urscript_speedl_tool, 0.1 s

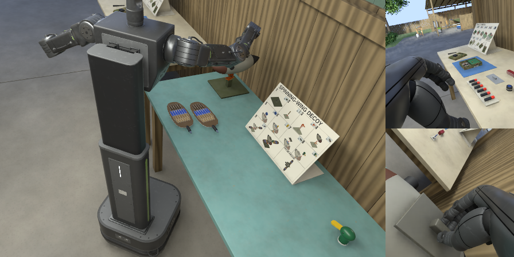R 341 836 1622, 13 99 7, -39 -1 92, 7, tips 12 28 105, 19 47 106, 5 48 105, -8 36 47, -18 35 43. L -409 802 1737, 41 79 46, 41 29 -86, 50, tips 12 -7 104, 20 -70 105, 6 -70 105, -8 -34 55, -18 -33 50. Base. Camera 1888, 5 67 74, 100 -8 0

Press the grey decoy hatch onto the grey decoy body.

speedl(in_tool([0.007, -0.004, 0.002, 0.00, 0.00, 0.00]), a=5) # right
rq_move(255) # right
set_thumb([0.000, 0.000, 0.000]) # right
set_index([0.000, 0.000, 0.000]) # right
set_middle([0.000, 0.000, 0.000]) # right
set_ring([0.000, 0.000, 0.000]) # right
set_little([0.000, 0.000, 0.000]) # right
speedl(in_tool([0.000, 0.000, 0.000, 0.00, 0.00, 0.00]), a=5) # left
rq_move(97) # left
set_thumb([0.000, 0.000, 0.000]) # left
set_index([0.000, 0.000, 0.000]) # left
set_middle([0.000, 0.000, 0.000]) # left
set_ring([0.000, 0.000, 0.000]) # left
set_little([0.000, 0.000, 0.000]) # left
set_base([0.000, 0.000, 0.00])
